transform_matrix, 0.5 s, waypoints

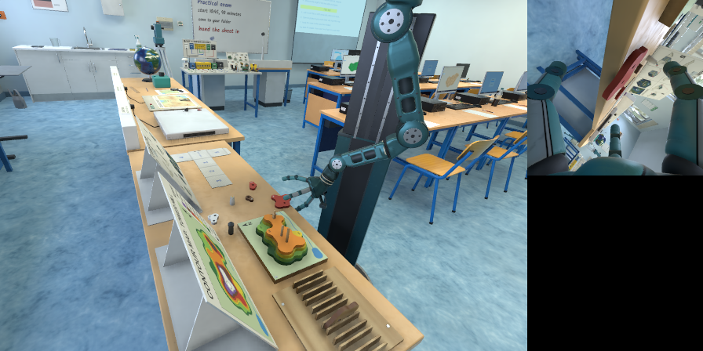R 175 -202 817, 45 -77 -45, 23 -39 89, 148, tips 0 -84 152, 73 42 152, -72 42 152. Base. Camera 1022 148 1407, -76 -43 -49, -53 85 7
matrix: 0.864 0.232 0.447 0.175 0.504 -0.389 -0.771 -0.202 -0.005 0.891 -0.453 0.817; gripper: 0.148; thumb: 0.000 -0.084 0.152; index: 0.073 0.042 0.152; middle: -0.072 0.042 0.152
base: 0.000 0.000 0.000

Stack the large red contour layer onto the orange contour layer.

matrix: 0.855 0.250 0.455 0.172 0.519 -0.386 -0.763 -0.197 -0.014 0.888 -0.460 0.820; thumb: 0.000 -0.085 0.152; middle: -0.073 0.042 0.152
